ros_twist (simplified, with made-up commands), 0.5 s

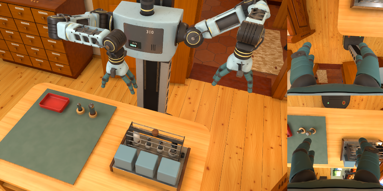R 411 -15 248, 0 0 -100, 0 100 0, 112, tips 19 -66 131, 19 66 131, -19 66 131, -19 -66 131. L 343 426 320, 0 0 -100, 0 -100 0, 112, tips 19 66 131, 19 -66 131, -19 -66 131, -19 66 131. Base. Camera 1106 307 976, -66 -20 -72, -29 96 0

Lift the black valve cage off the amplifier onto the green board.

right_twist: {linear: {x: -0.001, y: 0.001, z: -0.001}, angular: {x: 0.00, y: 0.00, z: 0.00}}
right_gripper: {position: 0.112}
right_thumb: {thumb_x: 0.000, thumb_y: 0.000, thumb_z: 0.000}
right_index: {index_x: 0.000, index_y: 0.000, index_z: 0.000}
right_middle: {middle_x: 0.000, middle_y: 0.000, middle_z: 0.000}
right_ring: {ring_x: 0.000, ring_y: 0.000, ring_z: 0.000}
left_twist: {linear: {x: 0.000, y: 0.002, z: -0.001}, angular: {x: 0.00, y: 0.00, z: 0.00}}
left_gripper: {position: 0.112}
left_thumb: {thumb_x: 0.000, thumb_y: 0.000, thumb_z: 0.000}
left_index: {index_x: 0.000, index_y: 0.000, index_z: 0.000}
left_middle: {middle_x: 0.000, middle_y: 0.000, middle_z: 0.000}
left_ring: {ring_x: 0.000, ring_y: 0.000, ring_z: 0.000}
cmd_vel: {linear: {x: -0.015, y: 0.225}, angular: {z: 0.048}}
